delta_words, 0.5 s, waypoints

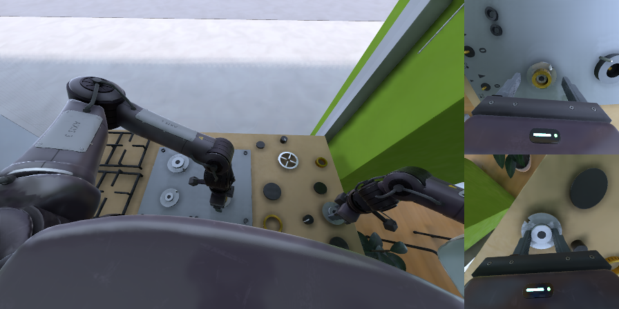R 396 638 133, 0 100 0, -71 0 -70, 44. L -40 625 185, 0 100 0, 21 0 98, 86. Base. Head 10 58. Camera 1532, 0 85 53, 100 0 0

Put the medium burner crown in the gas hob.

R left 78 up 34 away 39 ccw 32 close 5 L left 83 up 48 away 13 ccw 1 B500499499 E500500
